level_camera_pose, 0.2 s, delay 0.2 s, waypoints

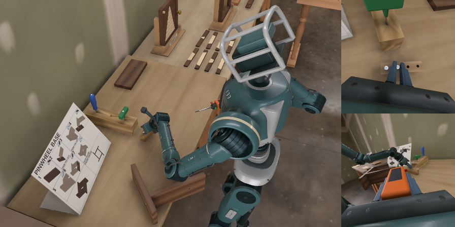R 242 1264 1323, -93 1 -37, -37 0 93, 42. L -146 1377 1268, -40 79 47, 76 -1 65, 9. Base. Camera 2240, -1 71 71, 100 2 0
R560816581407501463463500593042 L464844567460579547576499565009 B500500500

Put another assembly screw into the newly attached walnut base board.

R560816581407501463463500593032 L464842567461579548576499565000
